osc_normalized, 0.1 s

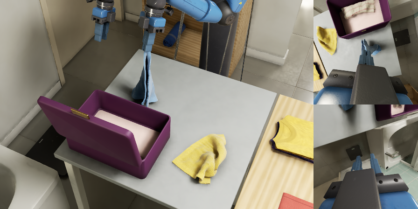R 437 -305 212, 38 0 -93, 93 0 38, 28. L 481 -58 289, 40 0 -92, -39 -90 -17, 2. Base. Camera 1448 541 1225, -58 -34 -74, -50 87 0

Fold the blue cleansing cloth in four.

[0.000, 0.000, 0.000, 0.000, 0.000, 0.000, 0.40, -0.044, 0.039, -0.056, -0.005, 0.030, 0.019, 0.93, 0.000, 0.000, 0.000]
